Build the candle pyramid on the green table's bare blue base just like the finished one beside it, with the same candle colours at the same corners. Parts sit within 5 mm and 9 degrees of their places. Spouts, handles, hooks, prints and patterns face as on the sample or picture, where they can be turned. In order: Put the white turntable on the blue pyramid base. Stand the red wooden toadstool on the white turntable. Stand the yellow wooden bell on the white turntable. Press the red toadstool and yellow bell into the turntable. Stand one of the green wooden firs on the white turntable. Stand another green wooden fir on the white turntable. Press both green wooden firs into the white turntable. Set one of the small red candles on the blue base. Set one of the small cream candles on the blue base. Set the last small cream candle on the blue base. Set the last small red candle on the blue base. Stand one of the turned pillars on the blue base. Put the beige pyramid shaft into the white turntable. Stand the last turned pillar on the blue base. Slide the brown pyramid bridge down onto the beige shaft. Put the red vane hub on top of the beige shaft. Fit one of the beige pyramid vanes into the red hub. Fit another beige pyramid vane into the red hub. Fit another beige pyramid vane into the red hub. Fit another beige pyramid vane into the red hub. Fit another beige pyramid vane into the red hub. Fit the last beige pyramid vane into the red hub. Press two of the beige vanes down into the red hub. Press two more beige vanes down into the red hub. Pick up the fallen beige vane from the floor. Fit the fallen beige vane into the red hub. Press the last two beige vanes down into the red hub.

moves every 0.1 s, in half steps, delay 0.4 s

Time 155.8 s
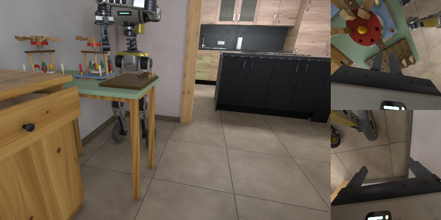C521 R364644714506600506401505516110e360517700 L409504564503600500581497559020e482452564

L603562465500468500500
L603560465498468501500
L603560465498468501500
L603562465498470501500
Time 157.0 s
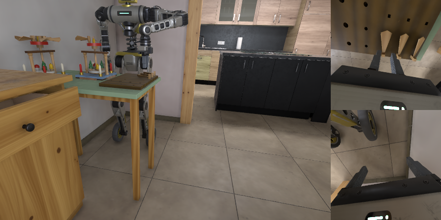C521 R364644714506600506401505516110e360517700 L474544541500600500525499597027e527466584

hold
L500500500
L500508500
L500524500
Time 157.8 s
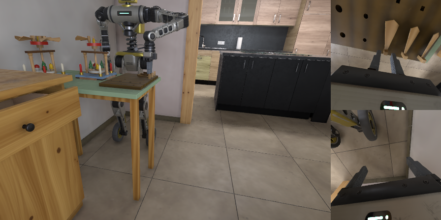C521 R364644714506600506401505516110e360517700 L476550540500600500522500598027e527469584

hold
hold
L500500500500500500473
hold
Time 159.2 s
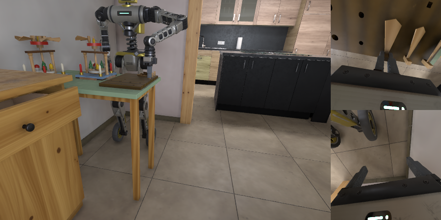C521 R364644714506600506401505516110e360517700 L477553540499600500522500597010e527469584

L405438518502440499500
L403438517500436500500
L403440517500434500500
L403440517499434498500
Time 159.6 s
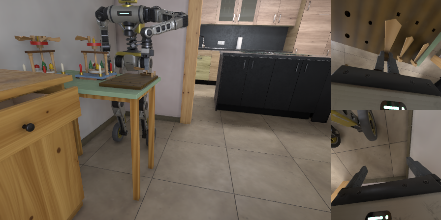C521 R364644714506600506401505516110e360517700 L467541542500600500501500600010e523465580

L401442518499434498500
L401442518499434498500
L403442517499434498500
L401442518500434500500
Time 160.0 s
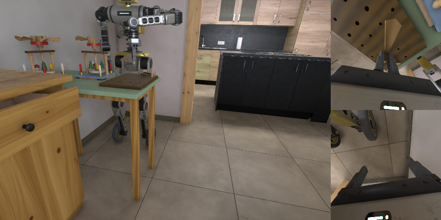C521 R364644714506600506401505516110e360517700 L446528546501600500455500589010e510463572

L401442518498434501500
L401442518497434499500
L401444518498434497500
L401446518499434498500
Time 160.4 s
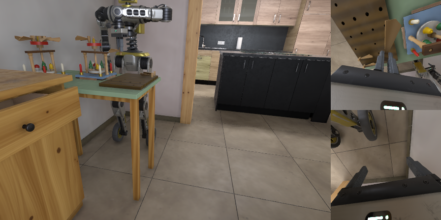C521 R364644714506600506401505516110e360517700 L425515550502600500418502557010e491459565

L405450518497436499500
L413458515497442499500
L436480511497456499500
L459504506497472499500
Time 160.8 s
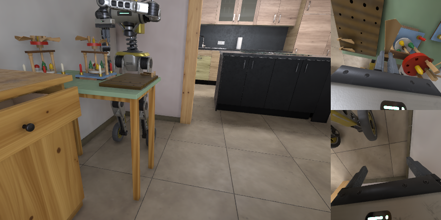C521 R364644714506600506401505516110e360517700 L403502555504600500401504511010e469453565

L480524503
L494532501500496500500
L500522500
L502508499
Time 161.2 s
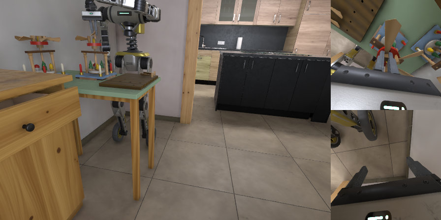C521 R364644714506600506401505516110e360517700 L386496558505600500404505473010e454450568

hold
hold
L499502503497502502500
L500506504492502502500
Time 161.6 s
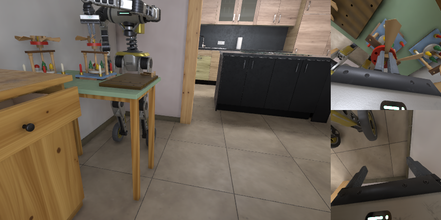C521 R364644714506600506401505516110e360517700 L385500558505600500405505470010e453452568

L500508504494502501500
L501510502
L500510500
L500508500
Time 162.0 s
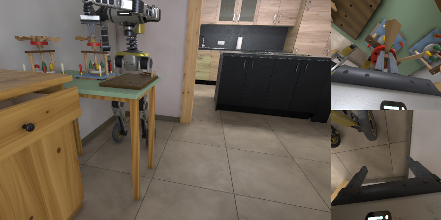C521 R364644714506600506401505516110e360517700 L385501559504600497404503471010e454452568

hold
hold
hold
L500502500500500500510
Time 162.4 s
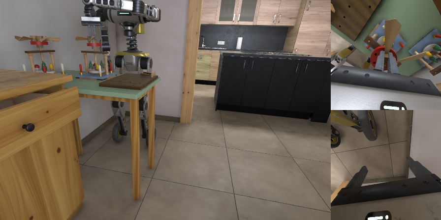C521 R364644714506600506401505516110e360517700 L385503559504600496404502471010e455453568

hold
L500500500
hold
L500486500
L500462500
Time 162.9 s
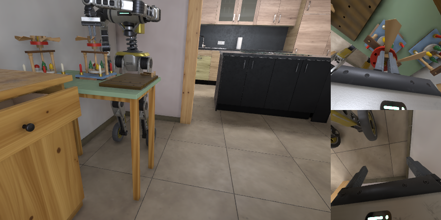C521 R364644714506600506401505516110e360517700 L385503559504600496404502471020e455453568

L509446499500496500500
L528444499500490500500
L557466498501482502500
L588500495501472502500
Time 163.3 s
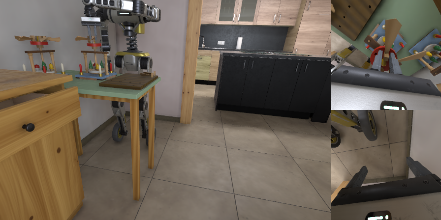C521 R364644714506600506401505516110e360517700 L385501559504600496404502471020e455451568

L606530496501468502500
L609548499500466500500
L607558498502466499507
L604564498503466501500
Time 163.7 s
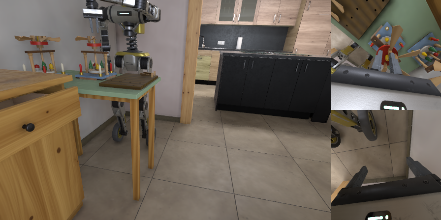C521 R364644714506600506401505516110e360517700 L394492558503600496408502462020e466448565

L604566498501468502500
L602568499500468500500e599528528
L599570498501468502500e595524536
L598570496501468502500
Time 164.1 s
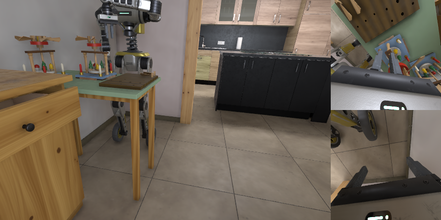C521 R364644714506600506401505516110e360517700 L417503558503600498420501439027e490456565

L598570496501468502500
L599570498501470502500
L599570498500470500500
L597572497500468500500
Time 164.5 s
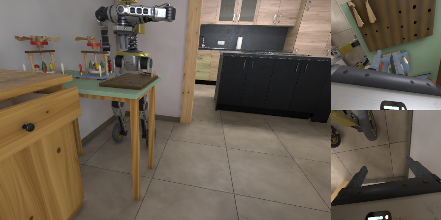C521 R364644714506600506401505516110e360518700 L439518557502600499438500422027e512462573

L592572498501470502500
L587568496499474503500
L569556498498478501500
L546542498500484500500
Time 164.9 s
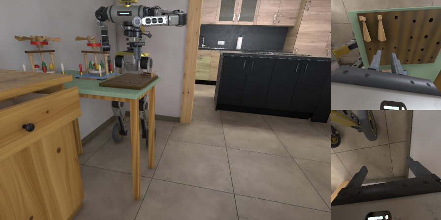C521 R364644714506600506401505516110e360518700 L461533556501600500458500409027e528466585

L523526500500492500500
L509510499
hold
hold
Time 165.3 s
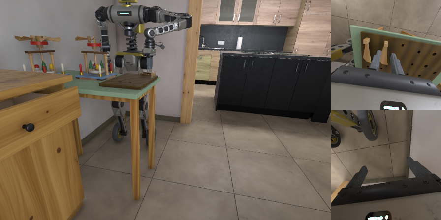C521 R364644714506600506401505516110e360517700 L478547556500600500476500403027e535468593

hold
L500500500
L500508500
L499524498
L499534498
